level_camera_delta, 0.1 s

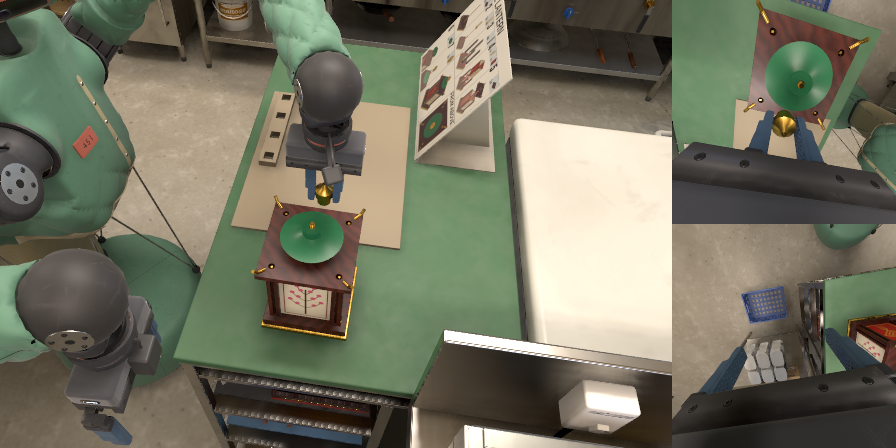R -210 620 224, 0 100 0, 7 0 100, 110. L 9 636 547, 0 100 1, -99 0 13, 29. Base. Camera 896, 3 80 61, 100 -4 0

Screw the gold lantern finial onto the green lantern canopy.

R500500500500500500500 L490479472499483500471 B500500500
